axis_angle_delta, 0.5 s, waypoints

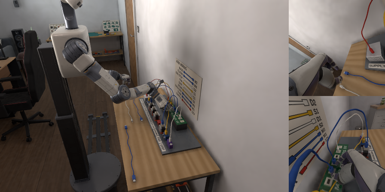R 650 -128 94, 70 3 -71, -2 -100 -6, 15, tips 15 27 124, 15 70 126, 7 44 74, -10 41 66, -21 39 59. L 377 237 151, 18 30 -94, -71 -62 -33, 11, tips 15 -28 124, 15 -65 125, 6 -43 75, -10 -41 66, -22 -39 60. Base. Camera 215 -1257 850, 18 86 -48, 97 -22 -4

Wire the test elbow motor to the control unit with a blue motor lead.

right position: -9.8 7.0 13.8; rotation: -0.90 -0.08 0.42 3.8; gripper: 1.2; thumb: 0.0 0.0 0.0; index: 0.0 -0.4 0.0; middle: 0.0 0.0 0.0; ring: 0.0 0.0 0.0; little: -0.1 0.0 -0.1
left position: -1.8 -0.6 -1.0; rotation: 0.58 0.54 -0.62 12.2; gripper: 1.1; thumb: 0.0 0.0 0.0; index: 0.0 0.1 0.0; middle: 0.0 0.0 0.0; ring: -0.1 0.0 0.0; little: 0.1 0.0 0.0
base: 0.0 0.0 0.0
